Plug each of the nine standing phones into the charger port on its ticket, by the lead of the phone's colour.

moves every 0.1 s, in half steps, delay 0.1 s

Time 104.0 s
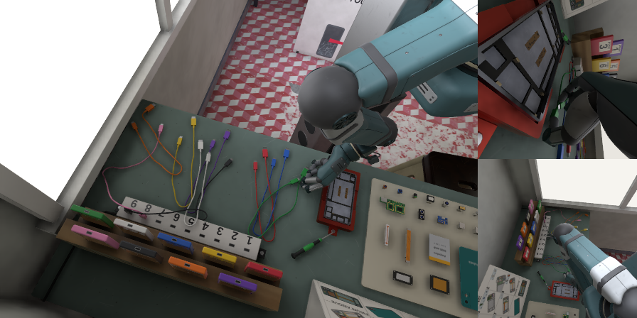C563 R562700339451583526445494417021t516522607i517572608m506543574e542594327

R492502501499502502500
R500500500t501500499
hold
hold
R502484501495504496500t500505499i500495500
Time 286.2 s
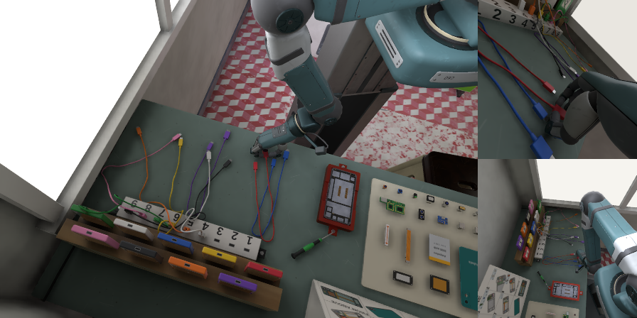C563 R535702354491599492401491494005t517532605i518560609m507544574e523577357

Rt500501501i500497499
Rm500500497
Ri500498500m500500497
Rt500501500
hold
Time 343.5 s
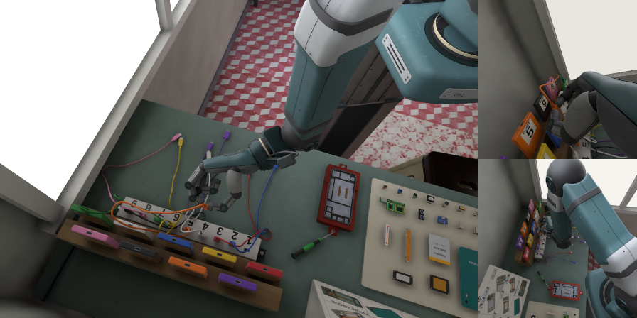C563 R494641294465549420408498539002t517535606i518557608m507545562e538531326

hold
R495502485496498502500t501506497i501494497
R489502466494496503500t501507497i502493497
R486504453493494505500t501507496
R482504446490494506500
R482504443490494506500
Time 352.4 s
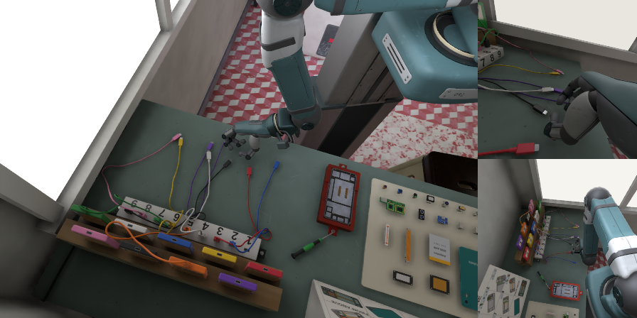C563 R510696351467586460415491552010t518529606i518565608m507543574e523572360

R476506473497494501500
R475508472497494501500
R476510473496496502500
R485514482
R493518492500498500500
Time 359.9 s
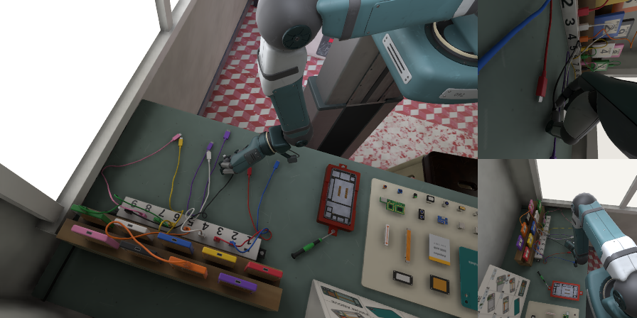C563 R506701350449576540432493427003t517533605i518558608m506544573e525576348

Ri500498500m500500497
Rt501501500m500500497
hold
R502502501t501502499i500497499
R512504507t502506498i501494498m500500499
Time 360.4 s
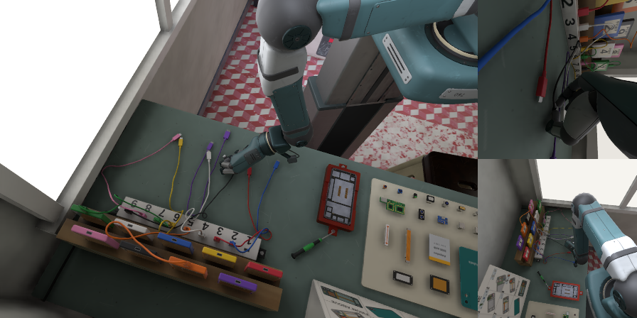C563 R506701350449576540432493427002t517534605i518558608m506544569e525576348

R522504510500502500500t502510495i502490495m500500498
R520504509t502510495i502490495m500500497
R509504505498502499500t502511495i502489495m500500497
R501504503491508492500m500500497
R501504503481516485500t503511495
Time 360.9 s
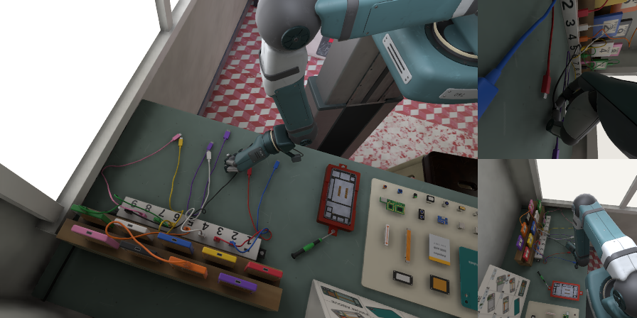C563 R509701351454580539428492431001t517535605i518558608m506544565e525576349

R501504503478522483500m500501498
R501506503478522483500
R502506501477524484500
R502506501477526484500
R502506501476526486500
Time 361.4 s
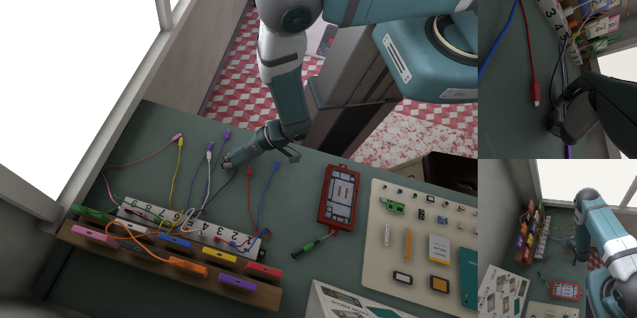C563 R510702351472592529415491448001t517535606i518558608m506545563e524570351

R502506501477526487500
R501506503478526490500
R501506503477528492500
R501504503476528493500
R501504503476528493500
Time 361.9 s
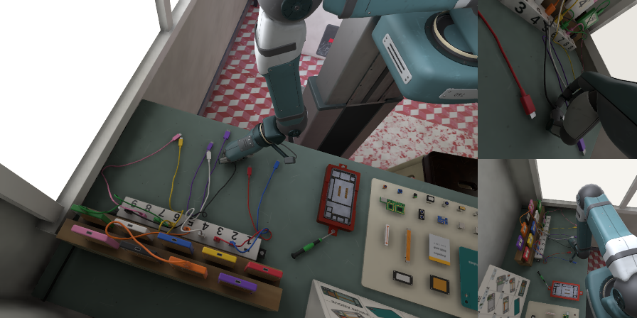C563 R511702350486598514404490473001t518535606i518557608m506545563e523567353

R502504501478528494500
R502504501479524497500
R500504500496506500500
R500504500512484502500
R500504500523474504500
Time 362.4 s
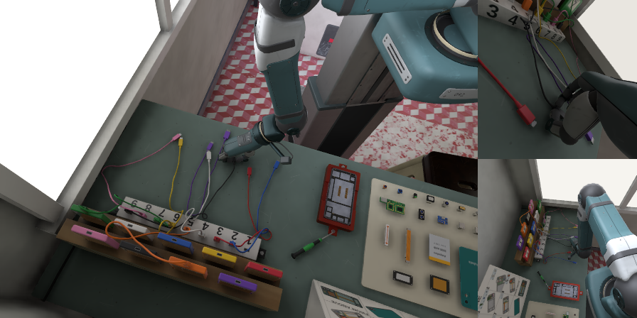C563 R511702350488599509402490480001t519535606i518557608m506545563e523567354

R500504500525472505500
R500504500524472507500
R500504500523472508500
R500504500525474509500
R500506500524474511500
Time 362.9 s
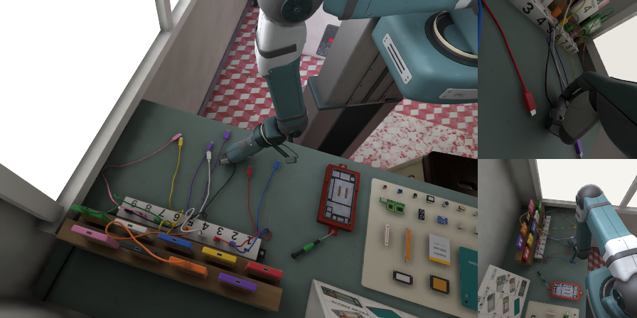C563 R510702351477594525411491455001t520535605i518557608m506545563e524568352

R500506500524474511500
R500506500524474514500
R500506500525474517500
R501506498525476517500
R500506500524478518500
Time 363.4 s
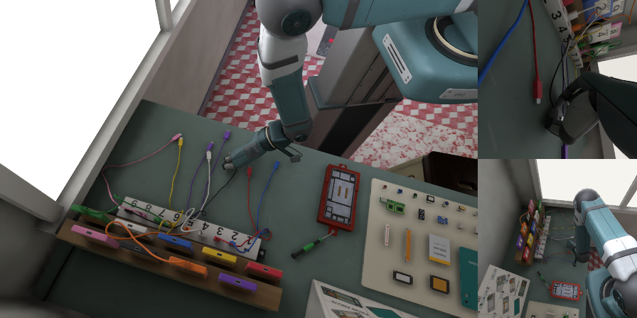C563 R510701351458583538425492434001t520535605i518558609m506545563e524573350

R500506500521480519500
R500506500514488512500
hold
R500506500502498501500
hold
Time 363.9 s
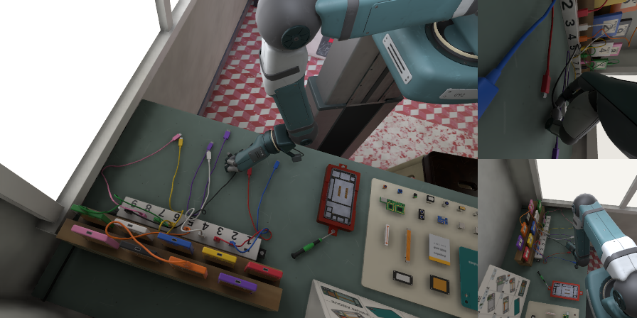C563 R510701351450576541431493428001t519535605i518558609m506545563e525577349

R501502498
R512484491497498501500
R523464483492500502500
R525458480483506502500t501509495i502491496m500500499
R520464481471514502500t501511494i502490495
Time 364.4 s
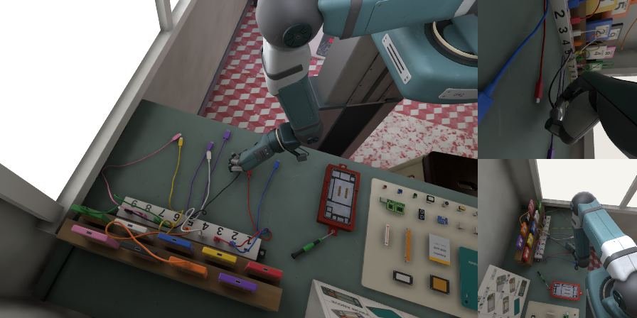C563 R513695348450579536430488430001t520535606i518557609m506545563e525573346

R514474483467518502500t500509494i501491495
R512480484467518502500t500508495i501492496
R513482485468518500500t500505497i501496498
R511484485468518500500
R510484487467518502500
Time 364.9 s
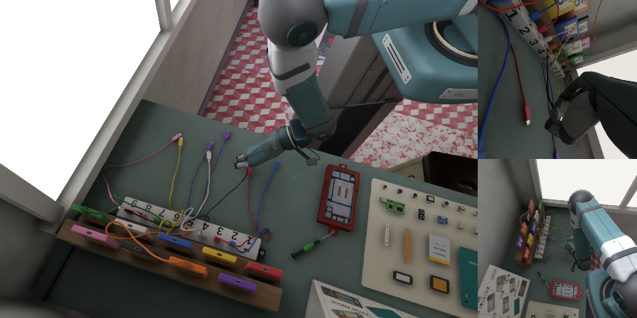C563 R517689343454587518420468450001t520535606i518557609m506545562e525571344

R510486487467516502500
R508486486466516499500
R507486488466516499500
R504484489466516499500
R504484489466516499500
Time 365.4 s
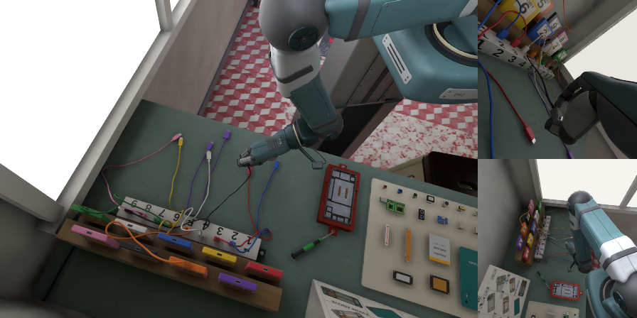C563 R519685339456590495413456478001t520535606i519557609m506545562e525572343

R502484488465514501500
R502484488465514501500
R500484488466514499500
R498484487466514499500
R496482486463514500500
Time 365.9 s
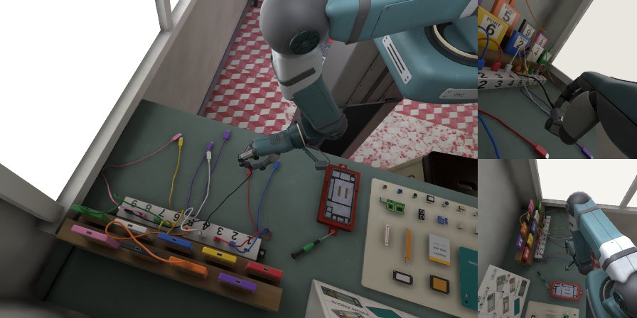C563 R519681335454585475412453502001t520535606i519557609m506545562e525573342

R495484488464514498500
R495482488466512499500
R494482487466512499500
R491482488464512498500
R491482488464512498500
